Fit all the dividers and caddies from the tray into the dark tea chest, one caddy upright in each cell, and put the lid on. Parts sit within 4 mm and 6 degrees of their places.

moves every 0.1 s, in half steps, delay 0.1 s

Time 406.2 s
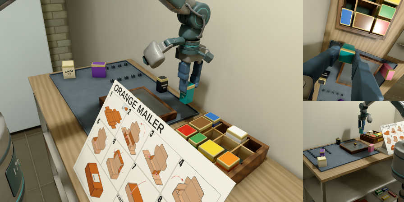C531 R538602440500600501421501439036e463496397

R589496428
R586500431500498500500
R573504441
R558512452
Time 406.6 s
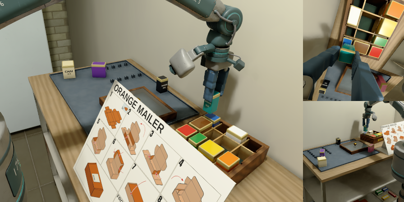C531 R557601425500600501423500436036e473507390

R536516469
R519518484
hold
R498502499
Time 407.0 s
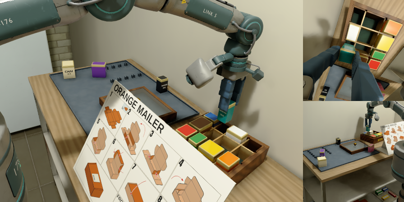C531 R566605418500600501423500436036e479518387

hold
hold
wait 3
R494496500
hold
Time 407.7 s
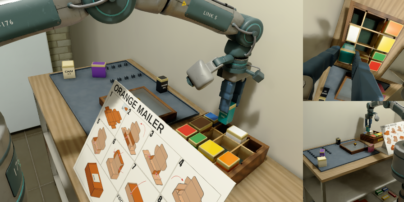C531 R567606418500600500423501436036e479518387

hold
hold
R498502499
R498510499
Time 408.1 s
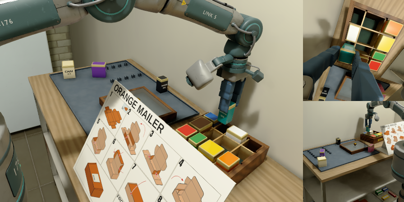C531 R566606418500600500423501436036e479518387

R496520498
R496528498
R496530498
R496532498
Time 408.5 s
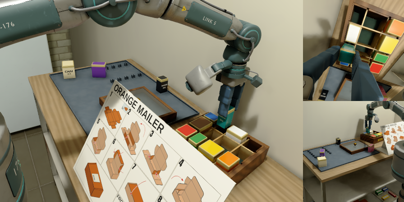C531 R566611418500600500423501436036e479520387

R496532498501498498500
R496534500
R497538501
R497544501
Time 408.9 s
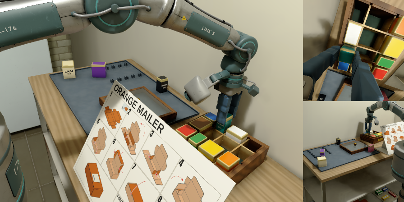C531 R566618418501600501424501435036e480523387

R498538499
R496524498
R496508498
hold
